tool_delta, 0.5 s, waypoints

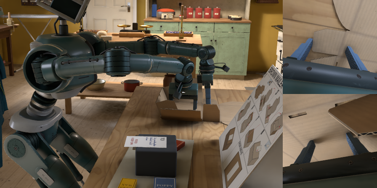R 171 483 1464, 6 94 34, -99 0 15, 80. L 302 485 1631, 8 100 -6, -16 -4 -99, 84. Base. Camera 500, 0 27 96, 100 -1 0

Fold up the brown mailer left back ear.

R503501511500501500501 L502509478492499499499 B500500500
